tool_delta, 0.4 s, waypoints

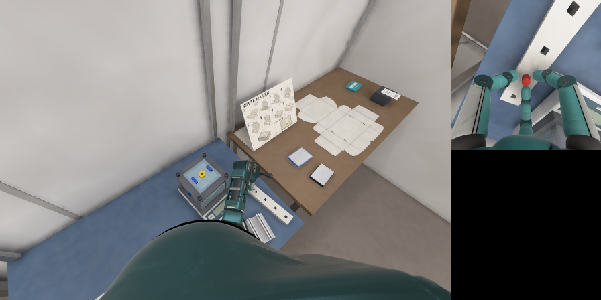R 115 838 402, 0 100 0, -70 0 -71, 29, tips 0 -23 152, 20 11 152, -20 11 152. Base. Camera 876, 0 81 59, 100 0 0

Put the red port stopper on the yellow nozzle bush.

R500500500500500500488t500508500i495497500m505497500 B500500500
